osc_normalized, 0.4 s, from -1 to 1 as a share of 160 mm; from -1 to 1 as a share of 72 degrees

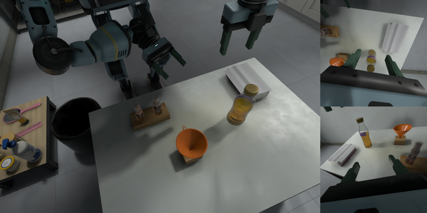R 423 88 121, 84 38 -38, 41 -91 0, 85. L 537 236 244, 0 1 -100, 12 99 1, 70. Base. Camera 862 -95 565, -56 14 -82, 35 93 -8

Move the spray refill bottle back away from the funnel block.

[0.000, 0.000, 0.000, 0.000, 0.000, 0.000, -0.54, -0.013, 0.002, 0.008, 0.000, 0.000, 0.000, -0.28, 0.000, 0.000, 0.000]
